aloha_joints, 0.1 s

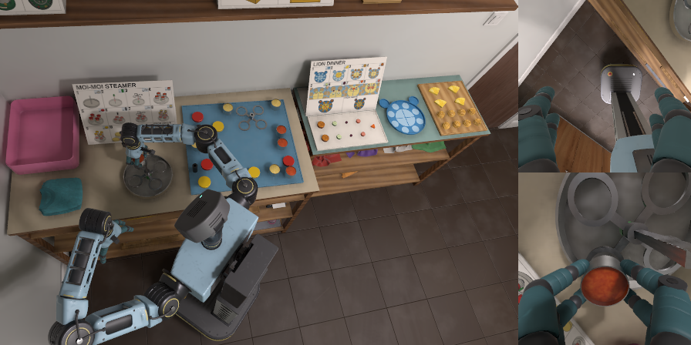R joints 87 28 -92 64 89 -86 -72, 590 -186 86, 0 0 -100, -31 95 0, 33, tips 19 -24 130, 19 25 131, -19 25 131, -19 -25 131. L joints 144 53 -104 119 -48 101 -24, 328 179 348, 0 0 -100, 0 -100 0, 112, tips 19 66 131, 19 -66 131, -19 -66 131, -19 66 131. Torso joints 658. Base. Camera -116 271 1607, 13 -43 -89, -83 -54 14
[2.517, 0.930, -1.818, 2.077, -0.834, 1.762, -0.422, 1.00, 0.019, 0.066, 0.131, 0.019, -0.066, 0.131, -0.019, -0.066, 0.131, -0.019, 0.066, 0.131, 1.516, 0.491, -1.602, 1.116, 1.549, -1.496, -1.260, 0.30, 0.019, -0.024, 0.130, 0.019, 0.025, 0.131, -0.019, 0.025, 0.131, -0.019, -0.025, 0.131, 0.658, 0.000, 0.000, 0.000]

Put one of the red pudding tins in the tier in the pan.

[2.517, 0.931, -1.818, 2.078, -0.834, 1.762, -0.422, 1.00, 0.019, 0.066, 0.131, 0.019, -0.066, 0.131, -0.019, -0.066, 0.131, -0.019, 0.066, 0.131, 1.511, 0.490, -1.605, 1.114, 1.547, -1.488, -1.261, 0.17, 0.019, -0.011, 0.126, 0.019, 0.003, 0.123, -0.019, 0.003, 0.123, -0.019, -0.003, 0.123, 0.658, 0.000, 0.000, 0.000]
